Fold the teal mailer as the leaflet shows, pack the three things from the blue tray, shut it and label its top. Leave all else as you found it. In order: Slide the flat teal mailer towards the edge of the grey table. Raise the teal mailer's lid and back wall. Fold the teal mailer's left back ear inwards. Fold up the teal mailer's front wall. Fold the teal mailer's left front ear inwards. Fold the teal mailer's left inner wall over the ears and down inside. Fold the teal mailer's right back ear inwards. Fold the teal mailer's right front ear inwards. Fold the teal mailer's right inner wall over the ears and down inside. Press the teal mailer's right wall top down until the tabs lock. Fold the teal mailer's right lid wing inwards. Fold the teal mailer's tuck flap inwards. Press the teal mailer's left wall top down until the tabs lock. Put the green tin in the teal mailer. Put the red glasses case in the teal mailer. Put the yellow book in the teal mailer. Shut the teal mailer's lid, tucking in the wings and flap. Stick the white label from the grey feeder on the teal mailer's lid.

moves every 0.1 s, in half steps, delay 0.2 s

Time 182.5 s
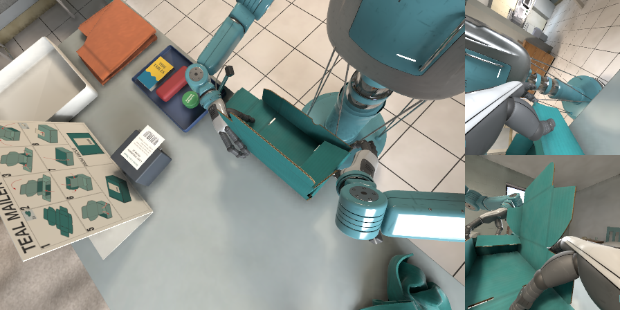C571 R486658312568564464490460409096t527482619i521607624m504606625e497625404 L545650286479593529431506427073t520468622i525365607m504394626e606602258

L494498498519494485500m500501500
Ri500499500 L494498498517492487500
L494500500513484489500m500502500
L496500500509478488500m500501500e506502496
L496500500506476490500m500499500
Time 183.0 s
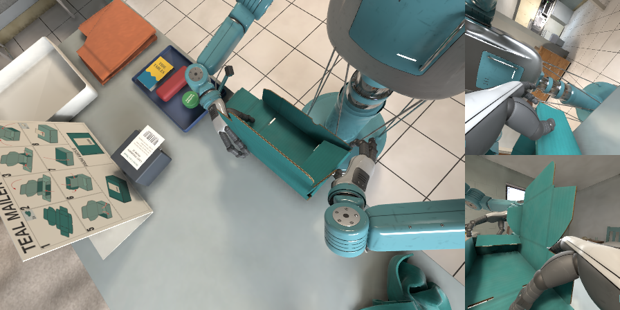C571 R486658312568564464490460409096t528482619i521605624m504606625e497625404 L545649287488590543437526427073t520467622i525365606m504394626e599601260

L494500500506476490500m500499500
Ri500504498 L494500502504472490500
Ri500505498 L494500502502470492500
L494500502502470492500
Ri501506498 L492500500502472492500
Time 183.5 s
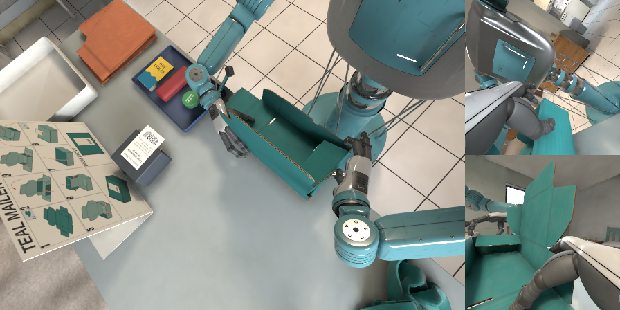C571 R486659312568564464490460409096t528482619i521603625m504606625e497625404 L544648287486589544459535416072t521467622i525365606m504394626e603602259

L492500500502472492500
Ri501505498 L494502502500470492500
L494502502500468494500
L494500502500474494500
Ri500501499 L494500500500486496500
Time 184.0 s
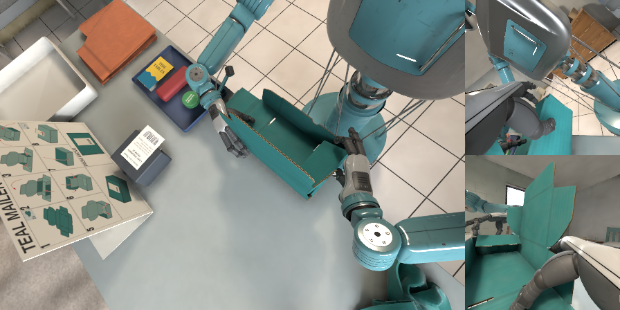C571 R486659312568564464490459409096t528482619i521608623m504606625e497625404 L542648287481590540486538409073t521467622i525365606m504394626e611604258

hold
Ri500501499
hold
Rt484502500 Lt497504500m500504500
Ri501504498 Lt497515500m500516501
Rt484501500 Lt496524501m500518501
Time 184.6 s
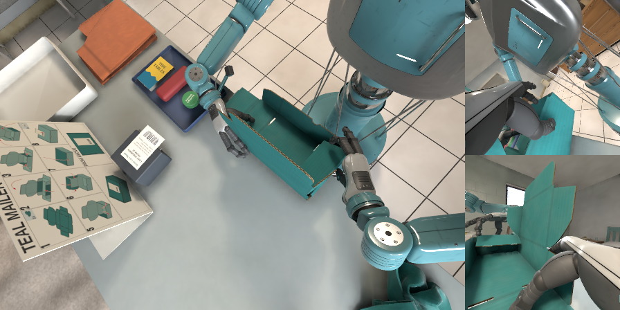C571 R486658312568564464490460409096t528481619i521604625m504606625e496625404 L542648287480590538496538408073t521468622i525365606m504394626e615605257

Lt498519501m500517500
Ri501505498 Lm500516499
Lt501496501
Rt483503500 Lt501492501
Rt483504501i500504498 Lt500492501
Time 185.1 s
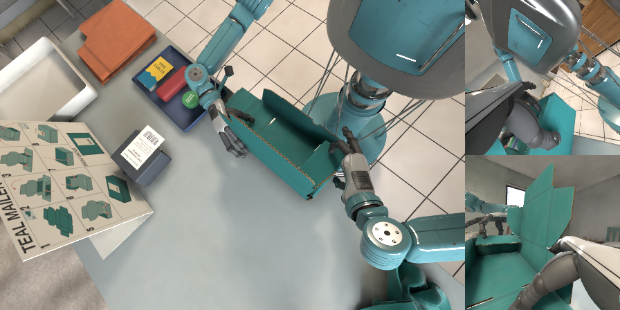C571 R486658312568564464490460409096t528481619i521605624m504606625e496625404 L542648287480590539495538408083t518491623i525365606m504419626e614605258

Rt484504501i500504498
Rt484505501
Rt484506501 Lt500499500
Rt484507502i500505497 Lm500501499
Rt484508502 Lm500502499
Rt484509502i501505497
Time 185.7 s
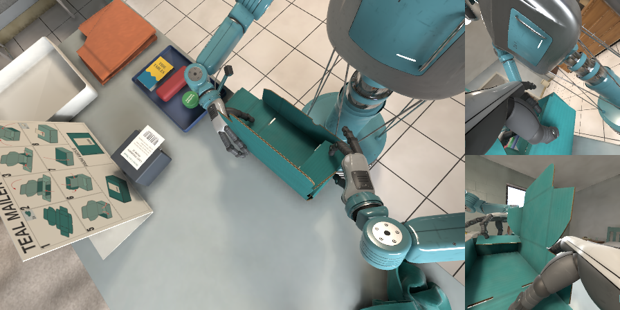C571 R485658312568564465491460409096t528481620i521606624m504606625e496625404 L542648287480590539495538408073t518482625i525365606m504423626e614605258

Rt485509503i501505497 Lm500501500
Rt485510503i501505497 Lt500499500m500500501
Rt485510503 Lt500498499
Rt488511503 Lt500497499m500499501
Rt488509502
Rt489508502 Lt500497500
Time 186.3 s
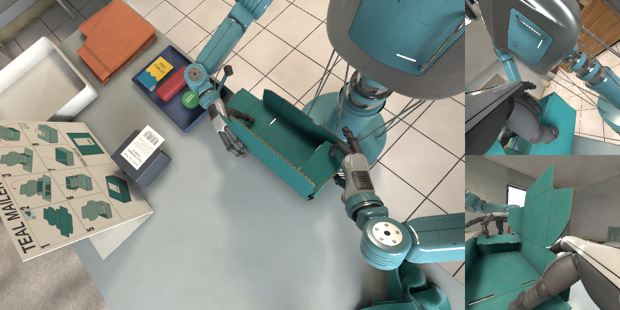C571 R485659313568564465491460409096t529485622i521608623m504606625e496624404 L542648287480590539495538408072t519482624i525365606m504424626e615605258

Rt489507502 Lm500500499
Rt489507503 Lt499498501
hold
Rt488506502 Lt499499501
Rt486505501i500503498 Lt498499500
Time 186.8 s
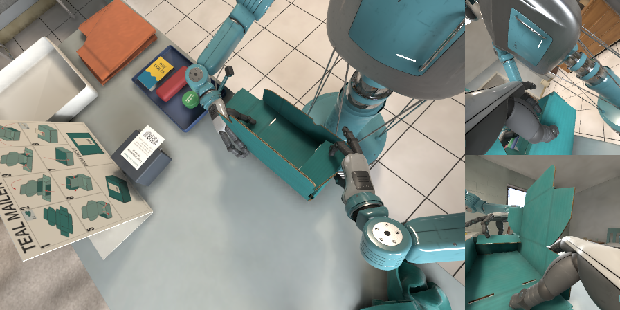C571 R486659313568564464491459409096t531491623i521608623m504606625e497625404 L542648287480590539495538408071t519481625i525365606m504423625e615605258

Rt485504501i500503498 Lt498500499
Rt483504501i500503498 L498504502492502500500
Rt483503501i500503498 L498506506484504499500
Rt482503501i500503498 L498504508478506499500
Ri501502498 L498506508476504497500m500501501
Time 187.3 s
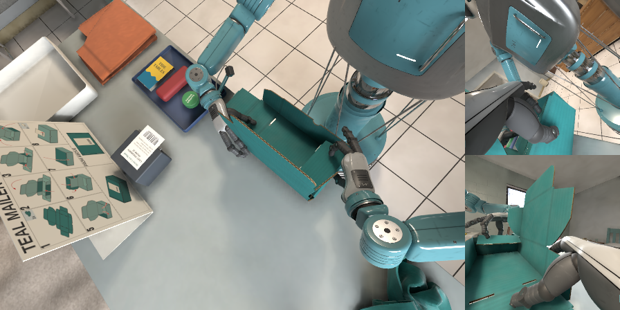C571 R486659313568563463491458410096t531492623i521608623m504606625e497625404 L542649287480591535494535406072t519481624i525365606m504423625e615604257

Rt482502500 L498506506478502497500
Rt481502500i501503498 L498508506478500499500
Rt480502499i501503498 L496508504478500499500m501501501
Rt479503500 L496510504478500497500
Rt478503500 L496512504478494497500
